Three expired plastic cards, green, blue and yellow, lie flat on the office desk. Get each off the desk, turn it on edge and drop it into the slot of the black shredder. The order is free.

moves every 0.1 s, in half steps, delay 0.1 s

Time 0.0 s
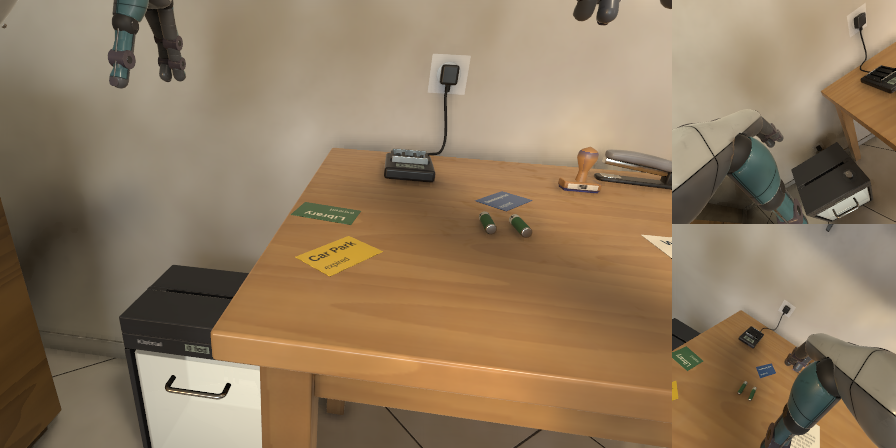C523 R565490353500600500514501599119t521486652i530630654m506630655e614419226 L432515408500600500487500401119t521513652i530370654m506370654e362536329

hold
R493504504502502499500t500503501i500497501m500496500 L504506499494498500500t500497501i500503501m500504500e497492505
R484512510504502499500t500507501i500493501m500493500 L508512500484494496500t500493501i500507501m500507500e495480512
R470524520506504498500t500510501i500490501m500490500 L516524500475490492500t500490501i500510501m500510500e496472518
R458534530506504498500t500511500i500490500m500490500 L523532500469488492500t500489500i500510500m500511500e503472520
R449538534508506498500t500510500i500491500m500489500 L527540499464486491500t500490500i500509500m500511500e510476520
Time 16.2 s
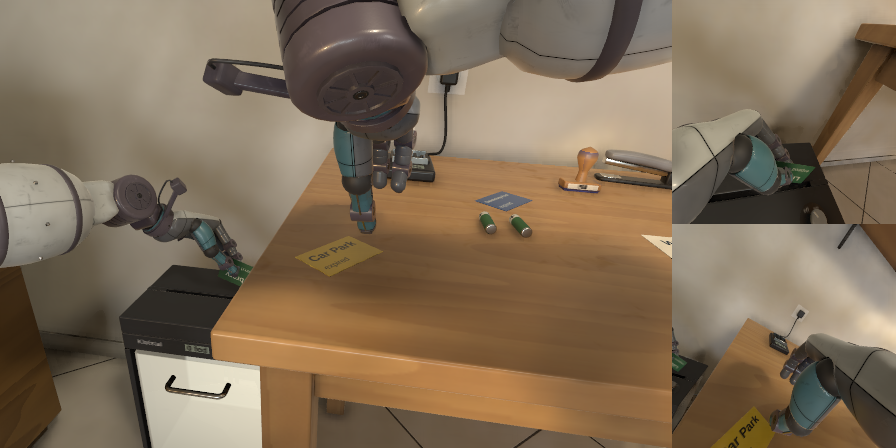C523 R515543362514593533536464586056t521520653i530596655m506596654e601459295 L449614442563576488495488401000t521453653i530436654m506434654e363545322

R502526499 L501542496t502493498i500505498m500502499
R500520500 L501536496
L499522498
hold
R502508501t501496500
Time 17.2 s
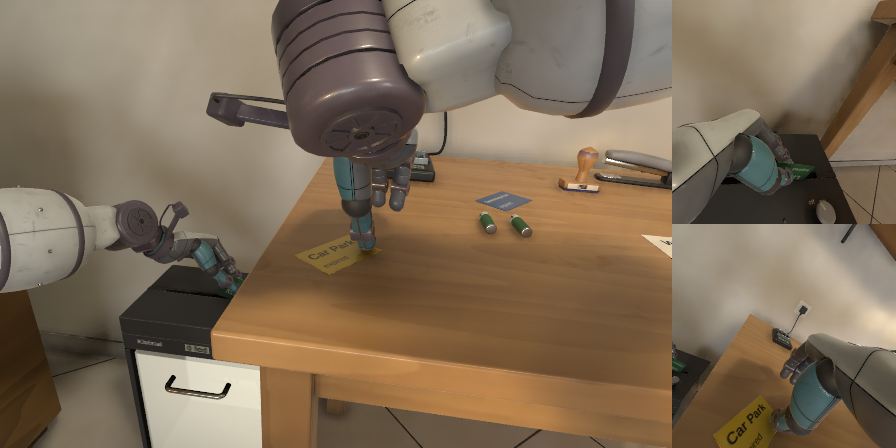C523 R514548362513594533536465586054t520522653i530596655m506596654e600462296 L449623440564576490499488401000t522453653i530436655m506433654e366549320

R454508554t502494501 L500498500
R447508564 L500490500t500501500i500497500m500498500
R443508567t503495501 L500474500t500501500i500498500e480488503
R446508562 L499452498494500500500t500505500i500495500m500495500
R454508554t504496500 L503430495484500500500t500508500i500490500m500492500
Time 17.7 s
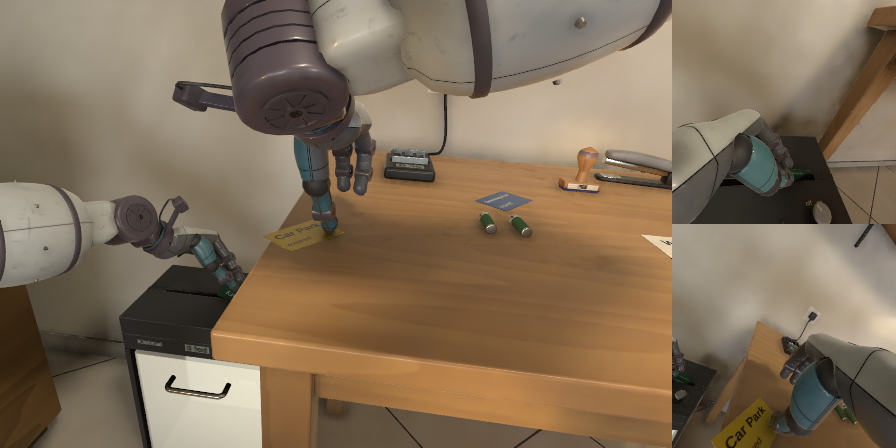C523 R503548376514594532536465587056t519519653i530596655m506596654e590461308 L450619440564576490499488401003t521455653i530433655m506431654e364548320

R464510543 L505420488473500499500t500508500i500489500m500491501
R475510531t505496500 L507416480465500499500t500504500
R485508521 L508422469461500500500m500497500
R492508510 L513426461459500501500
Rt504497501 L515430455457500501500e493462527
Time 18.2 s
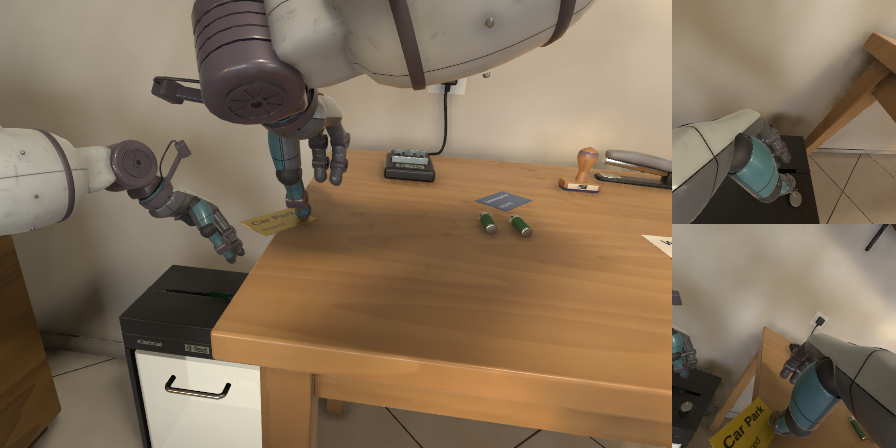C523 R496548384514594532536465587057t522519653i530596655m506596654e581461316 L451599434565571472500463407021t521463653i530422655m506422654e359540325

Rt503497501 L515434448457500501500e492464525
Rt502497501 L517440446458502499500e495470520
Rt500497501 L518444442458502499500
L517446440458502499500
Rt499496500 L518446437459502501500
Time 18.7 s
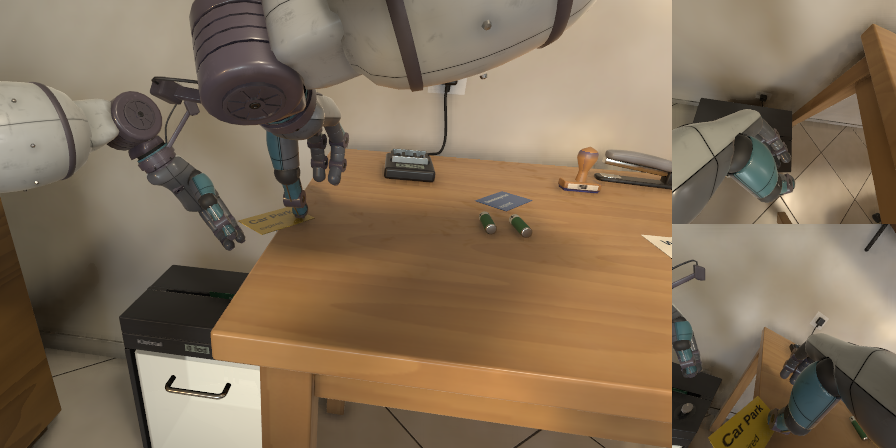C523 R496548384513594533536465586055t524520654i530596655m506596654e581462316 L455582420566557450501433425021t521463653i530422655m506421654e356533330

L518448437458502499500
Rt498496500 L520448437458500499500
Rt498496500 L520450437456500499500
Rt497496500 L525450438456502499500
L529452438458502499500
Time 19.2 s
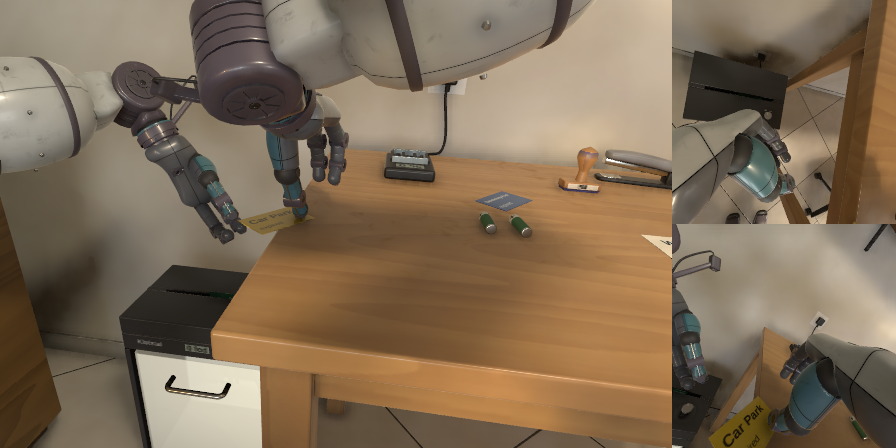C523 R495548384513594533536465586055t523520653i530596655m506596654e581462316 L460568403567536435501412453021t521463653i530422655m506421654e357531331

Rt497496500 L535454439458502499500
Rt497496500 L541462446458502499500e528500511
Rt496496500 L545474459458502499500
L543486474461500500500
Rt496496500 L536496486465500499500
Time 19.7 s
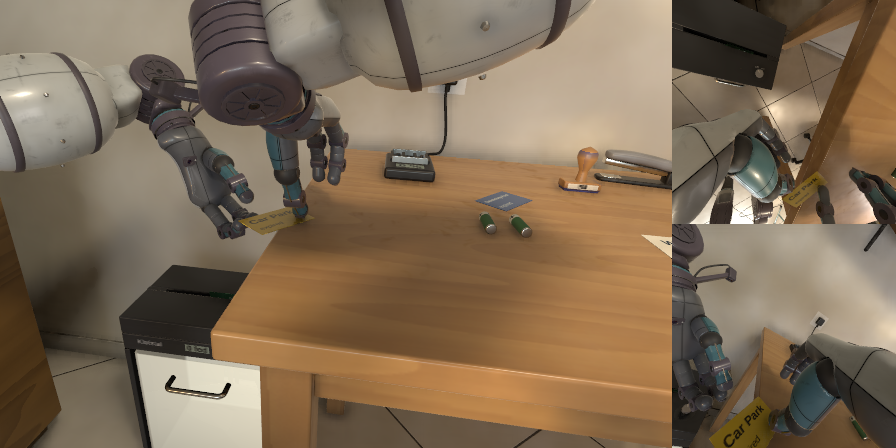C523 R495548384513594533536465586055t522520653i530596655m506596654e581462316 L470558389567511427500401485021t521463653i530422655m506421654e362531333

L525500493475500498500
hold
hold
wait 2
L501502502
R496508501 L505502495
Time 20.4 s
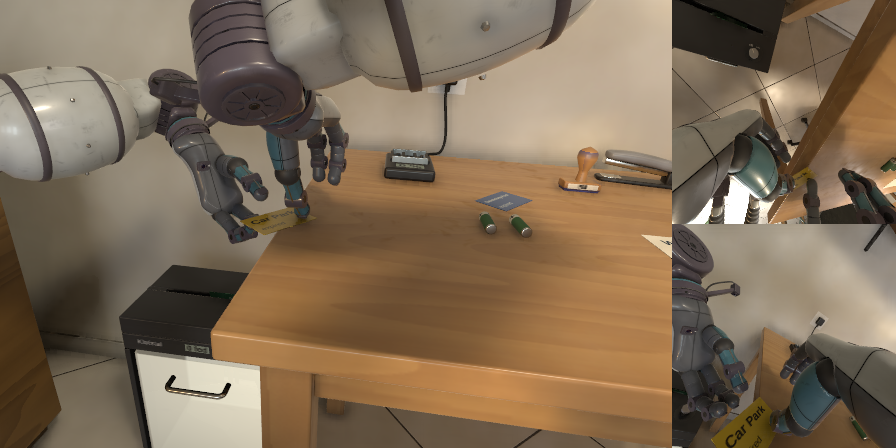C523 R495548384513594533536465586055t521520653i530596655m506596654e581462316 L474557388567500426500400500021t521463653i530422655m506421654e369532335

R484508502t499495501 L514502482
R480508503 L520500468
R486508502 L525500460
Rt503494500 L524500465t500495500i500504500m500503500
Rt504494500 L519500472t500494500i500505500m500504500
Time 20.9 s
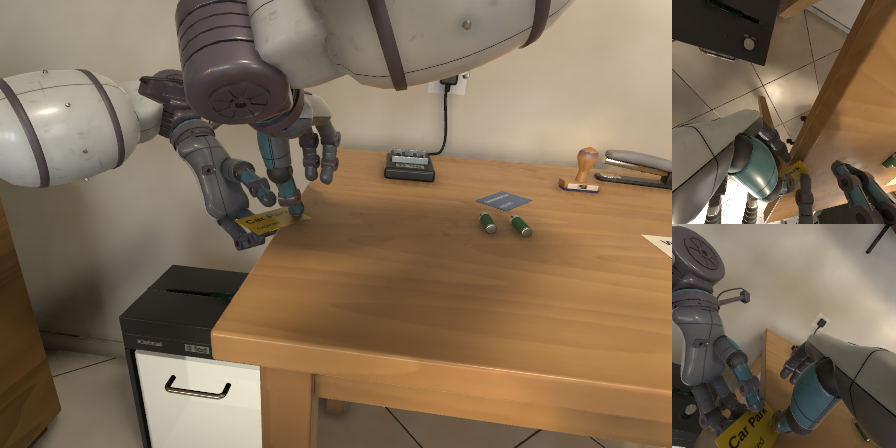C523 R493548384514594533536465586055t518521653i530596655m506596654e578462318 L478557381567500426500400500021t521463653i530422655m506421654e368535333

Rt504494500 L512500484t500494500i500505500m500505500
Rt504494501 Lt500495500i500505500m500505500
R502508499t504495501 L511498493t500495500i500505500m500505500
Lt500500499i500505500m500505500
Lt500500499i500506499m500505500
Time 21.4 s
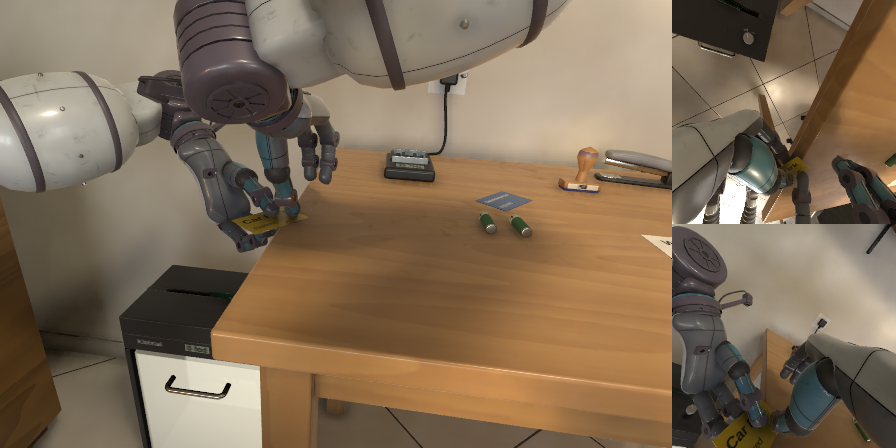C523 R492548385513594533536465586056t521520653i530596655m506596654e578462318 L479557379568501426501400499006t521455654i529429655m506429654e367536332

Li501507499m500505500
Rt503495500 Lt500499500i501502499m500499500
Lt500495499i500504498m500499499
Lt501491498i500506498m500500499
Lt501488496i500509497m500503498
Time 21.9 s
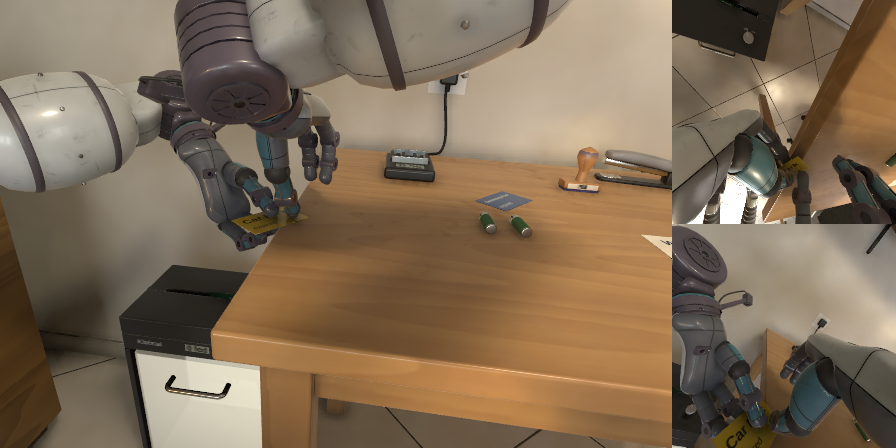C523 R492548385513594533536465587056t522519653i530596655m506596654e578462318 L479557379568501426501400500003t522455653i529431654m506432654e367536332

Rt502495501 L504500499t501490497m500502499
L498500501t501491497m500503499
hold
L498502501t500494498i500503499m500502500
Lt500495499i500502499m500501500
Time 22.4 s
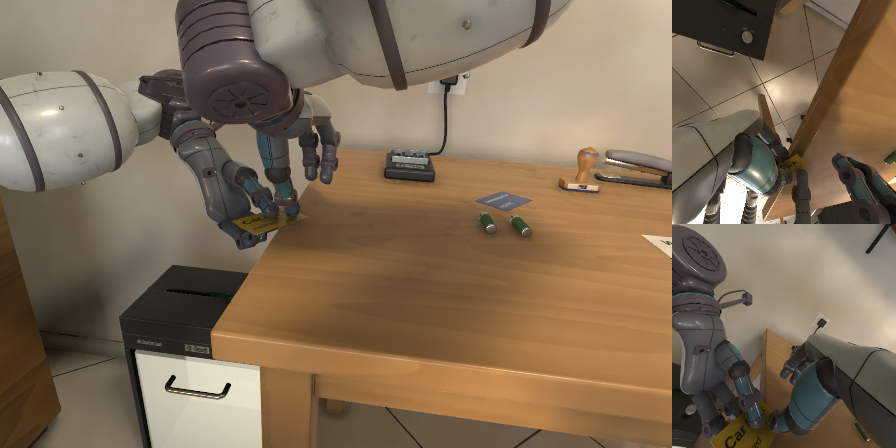C523 R492548384513594533536465586056t523519653i530596655m506596654e578462318 L479557379567500426500400500000t522452652i530435654m506434653e367536331

Rt500496501 Li500503499
Lt500493498
R502502499t500496500 Lt501491497i500505498
R502488499
R507466502 L488500503t500493498i500504499m500502499
R518440506t499500500 L470494504t500495499i500502500
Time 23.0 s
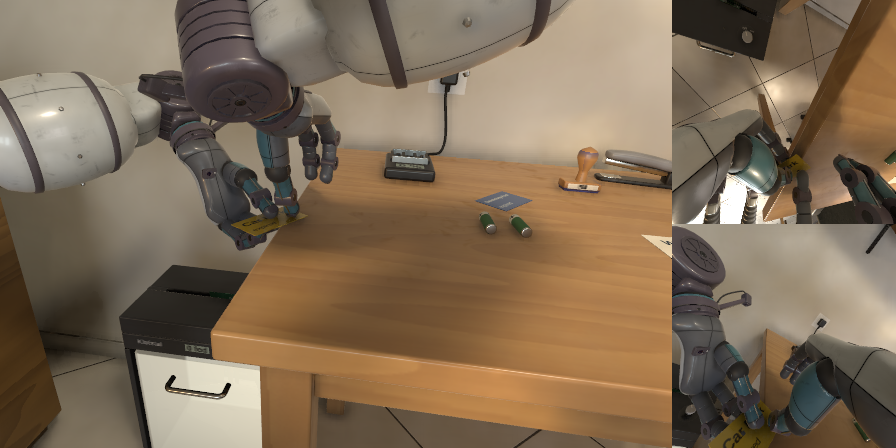C523 R493547384513594533536465586058t523517654i530596655m506596654e578461318 L479557379567500426500400500000t522452652i530435653m506433654e367536331

R541432514t499503500 L445490511505502503500
R573442524t499504500e559470443 L422486517514506505500t500494498i499504499
R598462534e572482429 L413490531524512506500
R612482539e573494425 L417502545531514508500
R614494540 L431518560536516509500e478458518
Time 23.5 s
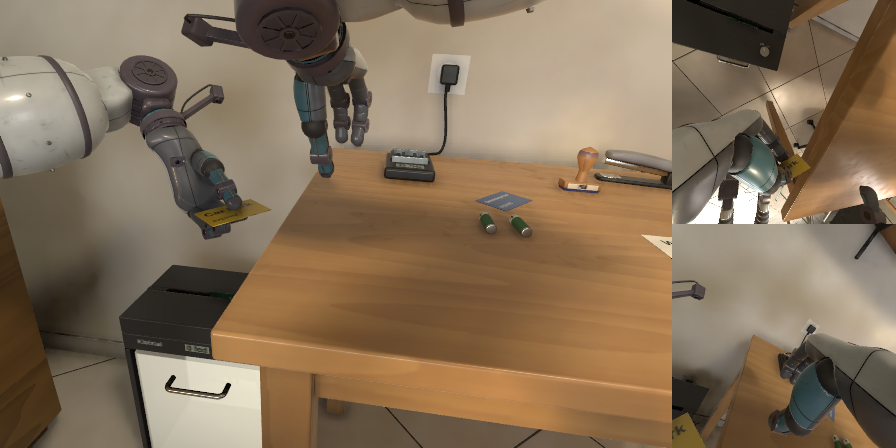C523 R506534389514593533536464586056t521519654i530596655m506596654e589453308 L464555382565508424502400491000t522452653i530434654m506433654e358532331

R614496540 L442530571536516509500
R614494540 L454536576536518509500t501492498i500505498m500503499
R616498538 L462544576536516511500t501491497i500506498
R614496540 L467546577538516511500t501490497m501504499
R614498540e537510445 L467546577538516511500i500506498e511488510
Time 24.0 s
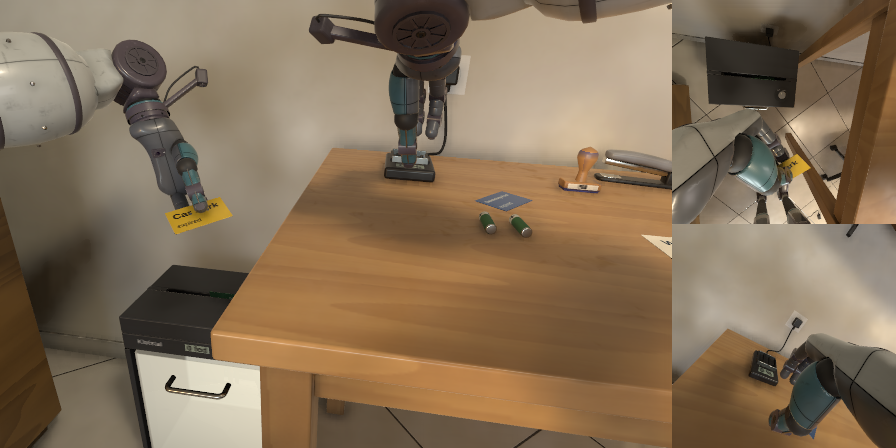C523 R534533399514594533536465586056t521519654i530596655m506596654e603453291 L449564399552536422506408461000t522452653i530435654m505434654e357523336

R612498539e532512450 L466548575538516511500e512480515
R614496538e527510455 L469546577538516511500e510480514
R614496538 L467544577538516511500e509482512
R614504538 L468550575537514509500e508492508
R600512535 L466548575537514509500
